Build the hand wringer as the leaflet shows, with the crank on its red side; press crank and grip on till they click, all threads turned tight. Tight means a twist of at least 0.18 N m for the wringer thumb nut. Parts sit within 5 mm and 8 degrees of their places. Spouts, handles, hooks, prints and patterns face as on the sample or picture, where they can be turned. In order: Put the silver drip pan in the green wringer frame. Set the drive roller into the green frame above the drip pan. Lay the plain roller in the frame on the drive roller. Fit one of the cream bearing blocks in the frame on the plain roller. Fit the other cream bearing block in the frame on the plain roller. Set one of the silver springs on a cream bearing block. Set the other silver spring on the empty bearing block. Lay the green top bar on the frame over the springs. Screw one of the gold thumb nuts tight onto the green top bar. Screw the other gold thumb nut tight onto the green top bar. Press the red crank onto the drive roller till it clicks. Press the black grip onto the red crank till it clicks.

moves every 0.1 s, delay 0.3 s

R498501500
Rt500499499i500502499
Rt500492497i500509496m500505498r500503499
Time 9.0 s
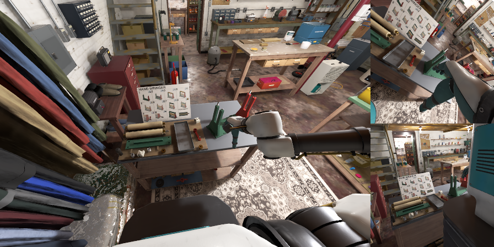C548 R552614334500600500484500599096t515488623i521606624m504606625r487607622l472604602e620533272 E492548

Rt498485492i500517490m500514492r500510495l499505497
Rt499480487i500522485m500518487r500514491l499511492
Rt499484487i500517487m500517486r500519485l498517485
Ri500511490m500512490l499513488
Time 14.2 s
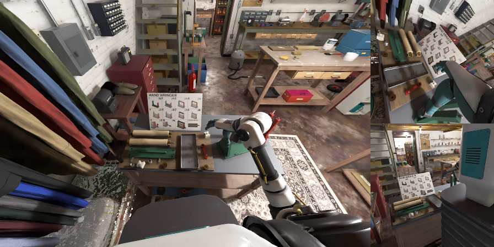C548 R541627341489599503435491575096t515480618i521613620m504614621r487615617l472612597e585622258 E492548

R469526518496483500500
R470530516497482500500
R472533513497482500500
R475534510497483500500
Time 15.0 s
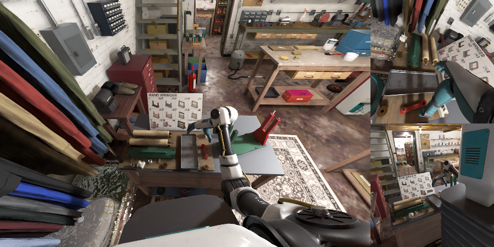C548 R519646353492599488409498541096t515480618i521613620m504614621r487615617l472612597e548625276 E492548

R484534499498484500500
R485533496498484500500
R487529494498485500500
R489523494499488500500
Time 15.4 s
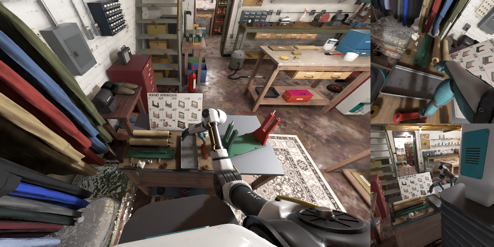C548 R513659354496598483402499520096t515480618i521613620m504614621r487615617l472612597e541622282 E492548

R492516495500492500500
R494511496500494500500
R497506497
R499502499500499500500
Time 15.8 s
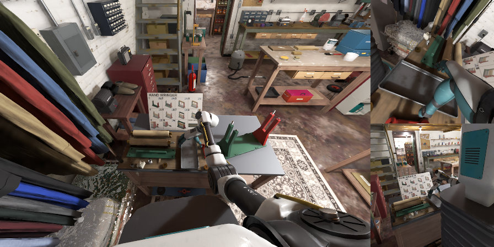C548 R508670352499598480400499501096t515480618i521613620m504614621r487615617l472612597e536619286 E492548

hold
hold
hold
hold
hold
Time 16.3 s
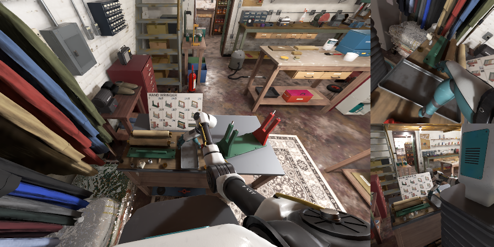C548 R507672351500598480400499497096t515480618i521613620m504614621r487615617l472612597e535618287 E492548

hold
hold
R499501498
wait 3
R499507499
R500513498
R500517498
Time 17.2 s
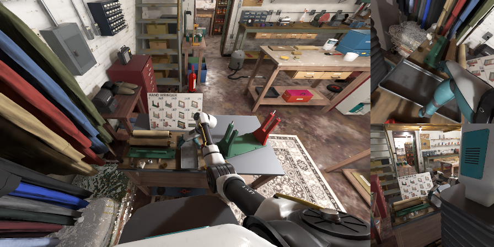C548 R507672351500598479400499497096t515480618i521613620m504614621r487615617l472612597e535618287 E492548

R500516498
R500514499
R500511499
hold
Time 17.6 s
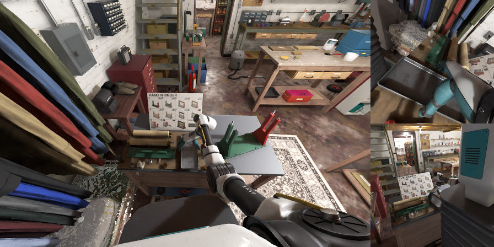C548 R507677350500598479400499497096t515480618i521613620m504614621r487615617l472612597e535618287 E492548

hold
hold
R499501499
hold
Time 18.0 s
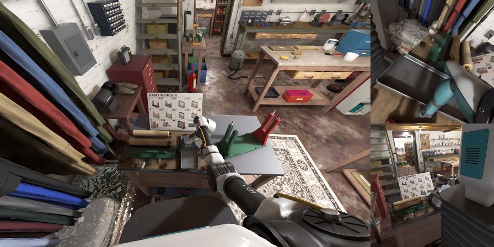C548 R508680350500598479400499497096t515480618i521613620m504614621r487615617l472612597e535618288 E492548

Rt500511506i500489506m500488505r500488505l500490507
hold
Rt500511504i500490504m500489503r500489504
Rt500512502i500494501m500502498r500499501l501500500
Rt500533505i499486503m500499499l501500500
Rt501550502i499477504m500494500r500498501l500499500
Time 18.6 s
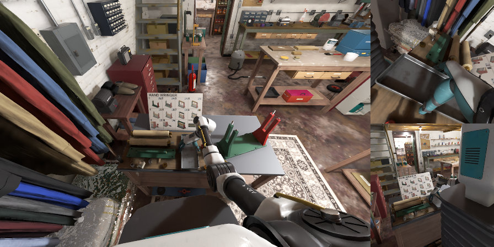C548 R507680350500598480400499497096t515484621i521609623m504606625r487607621l472605602e535618288 E492548

R499500499t501548501i499474504m500490501r500493502l500498501
R499497499t501549501i499471506m500487502
R499488499t500547500i499470506m501485502r501493502l500499501
R499480499
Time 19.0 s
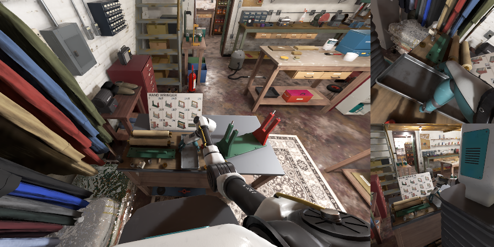C548 R508680350499598480400499497096t516489622i521609623m504607624r487607621l472604602e535618288 E492548

R499476499t499546500l500499501
R499477499t498546500l500497502
R500484499
R499492500
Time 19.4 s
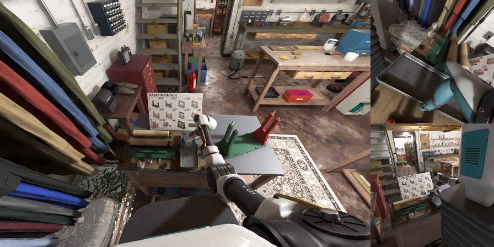C548 R507674350500598480400499497096t516489623i521610623m504608624r487608621l472604602e535618286 E492548

Rt498547500i500469506m500484502l500497502
hold
hold
hold
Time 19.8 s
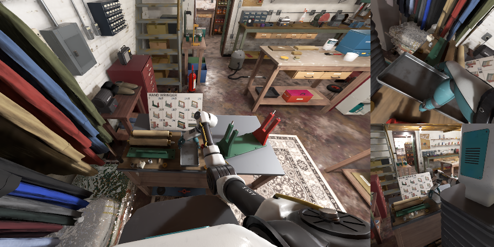C548 R507669350500598480400499497096t516488623i521610623m504608624r487608621l472603603e535619286 E492548

R500491501499501502500t497547500
R500480503498502505500
R502464506498504507500
R504454507498505509500
R510447508499507508500
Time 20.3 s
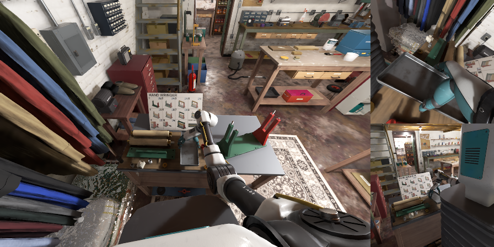C548 R507667351498598479400497498096t516488623i521610623m504608624r487608621l472602603e535619286 E492548

R515445509500508506500
R521446509502511504500
R524448509504513503500t497546500r502493502
R528450508504514502500
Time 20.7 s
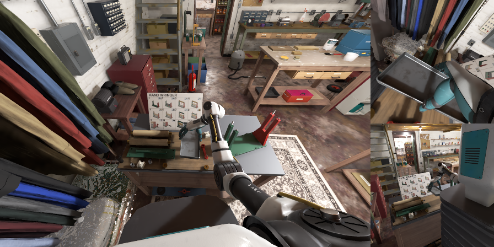C548 R510648354486596477401487506096t515488623i521610623m504608624r487608621l472602603e542618288 E492548

R530451506504514501500
R534453503504514501500
R537456498504513501500
R541460492502511500500
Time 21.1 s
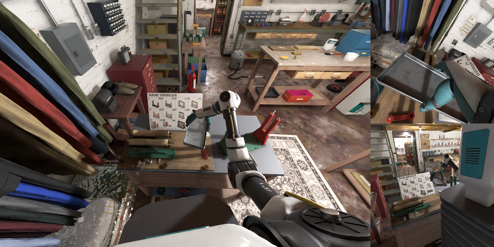C548 R520627358479597485404482522096t515488623i521610623m504608624r488608621l472602603e555616290 E492548

R543466488499509500500
R547473482495506500500
R550482478492504501500
R552491475488502502500
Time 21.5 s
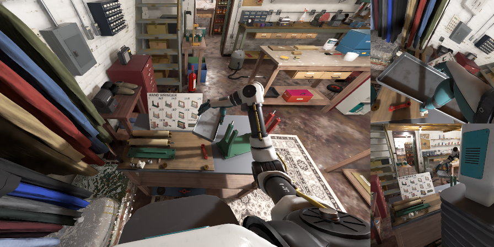C548 R535610358476597493409480538096t515488623i521610623m504608624r488608621l472602603e575611288 E492548

R553498475486502504500i499468506m501483502r501492502l499498501
R554504476484501507500
R554508477483502509500l499500500
R553515480485505510500
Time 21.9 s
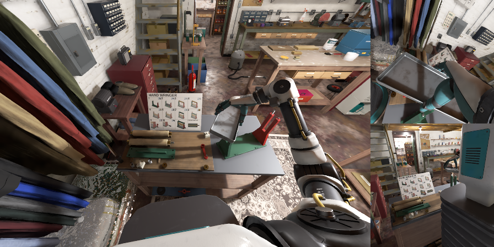C548 R555603350474595483412484544096t515488623i521610623m504608624r488608621l472602603e601597280 E492548

R551523483487508510500
R549531485488511510500
R546536486489513510500
R541543487491515506500t499545501
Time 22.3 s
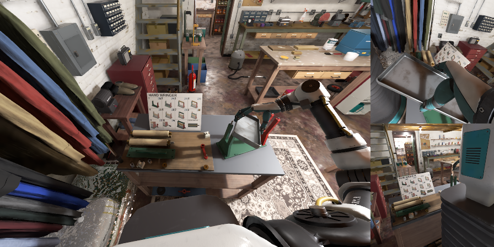C548 R577607341462586465416484552096t514488623i521609623m505608624r488608621l472603603e616582269 E492548

R534549488492515502500
R527552488493516498500
R523553489494516497500
R521554489495516494500
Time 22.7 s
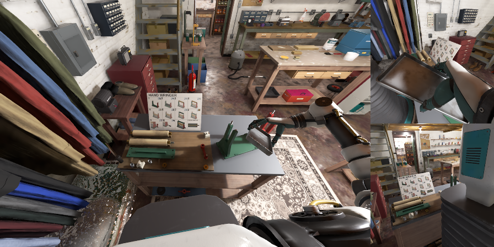C548 R594622336446575463430483569096t514488623i521609623m505608624r488608621l472603603e619579263 E492548

R518553491496516491500
R514547495498517489500
R509540500500516488500t500545501m500482502r500492502l500499501
R505530503502513489500
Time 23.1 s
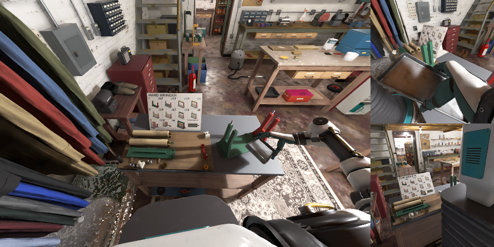C548 R604643332442575469446493584096t514488623i521609623m505608624r488608621l472603603e619583259 E492548

R503521504503510491500
R501511503502506495500l500496502
hold
R499501501t500545501r501493501l499499501
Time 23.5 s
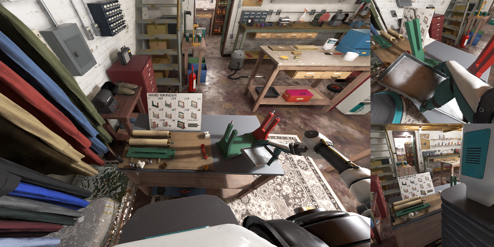C548 R608658333448583481464499593096t514488623i521609623m504608624r487608621l472603603e619584253 E492548

Rl499501499
hold
hold
Rt499544501r501495501l500502499
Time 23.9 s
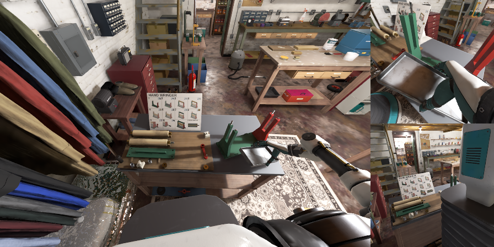C548 R609660333450585484467499595096t515488623i521609623m504608624r487608621l473600604e620584252 E492548

hold
hold
Rl499499501
hold
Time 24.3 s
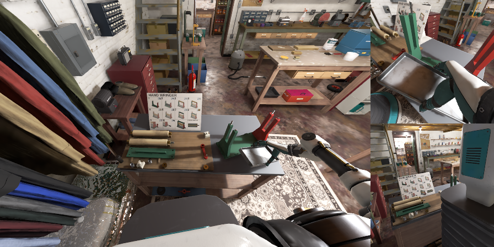C548 R608660333450585484467499594096t515488623i521609623m504608624r488608621l472604602e620584252 E492548

Rl499497501
Rl500497502
hold
Rt498544501l500501500
Rl500499501
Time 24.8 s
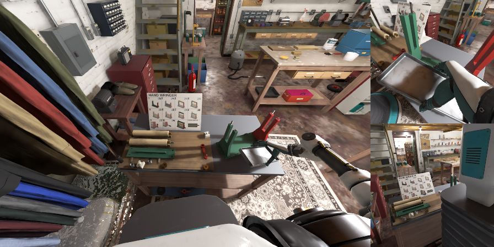C548 R608660333450585484467499594096t515488623i521609623m504608624r488608621l472603603e620584252 E492548

Rm500482502l500496502
R498501504
R497502511499500499500l500499501
R495503521
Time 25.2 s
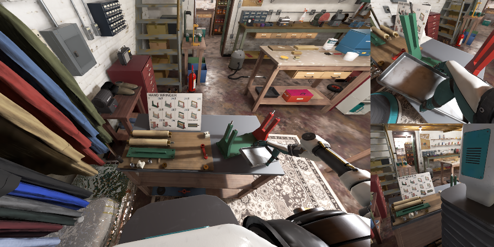C548 R608660333450585484467499594096t515488623i521609623m504608624r488608621l472603603e620584252 E492548

R492503529
R489503535500501500500t499543501i499467506l500497502
R487503538
R487503538
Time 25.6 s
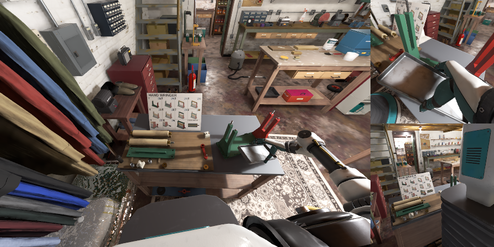C548 R607661339450585483467500594096t515488623i521609623m504608624r488608621l473602604e617589255 E492548

R487503537
R487504535501500498500
R488505534501500497500
R489509525502500493500
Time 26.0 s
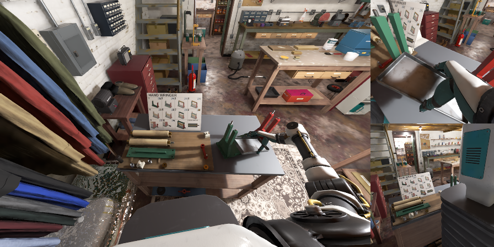C548 R603662354450585483468500595096t515488623i521609623m504608624r488608621l473601604e606600268 E492548

R491515513504500487500
R494521502506500482500
R495523497507500480500
R495521497507500482500
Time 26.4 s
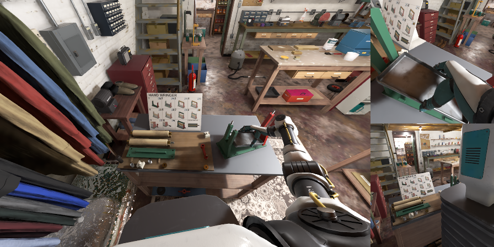C548 R599665365455588484468501595096t515488623i521609623m504608625r488608621l473601604e595601282 E492548

R495519498505500486500
R497516499503500491500
R498514499502500495500
R499510499i500467506l499498501
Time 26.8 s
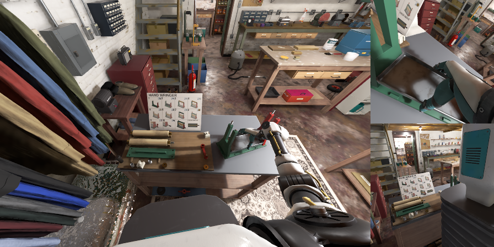C548 R598673366476597491468501595096t515488623i521609623m504608625r488608621l473601604e593609274 E492548

R499505499
hold
Rt498542501l499501499
hold
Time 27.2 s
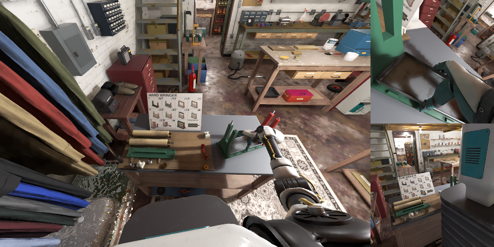C548 R598679366485599495468500595096t515488623i521609623m504608625r488608621l472601604e590612272 E492548

hold
R500502500499500500500t498521504i500484505m500491502r500498501
Rt501500500i500499500m500499500r500499500l500498501
Rt500498500i500502499m500502499r500502499l500501499
